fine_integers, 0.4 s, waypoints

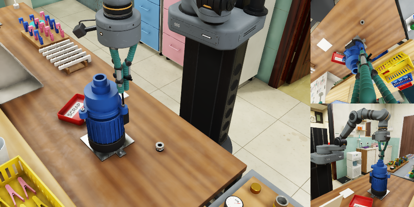R 593 135 225, 1 0 -100, 5 100 0, 4. Base. Camera 1048 639 732, -58 -50 -64, -66 75 1
59296,13545,22497,770,31297,-20,357,0,0,0

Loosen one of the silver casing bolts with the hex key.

59452,13671,21998,-11909,28913,-16,0,0,-11,0
